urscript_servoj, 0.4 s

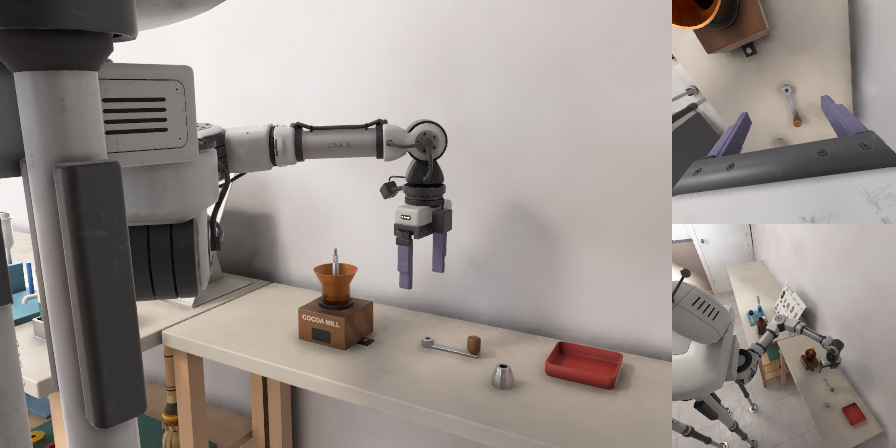R joints -57 99 86 104 -99 -91 35, 735 40 132, 1 0 -100, 99 14 1, 98. Torso joints 598. Base. Camera -24 -544 425, 67 71 -21, 72 -69 -1
servoj([-0.9976, 1.7328, 1.5004, 1.8102, -1.7356, -1.5959, 0.6142])
rq_move(28)
set_torso([0.598])
set_base([0.000, 0.000, 0.0000])

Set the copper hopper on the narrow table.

servoj([-1.1884, 1.7627, 1.3690, 1.8592, -1.8092, -1.7034, 1.0003])
set_base([0.000, 0.000, 0.0001])
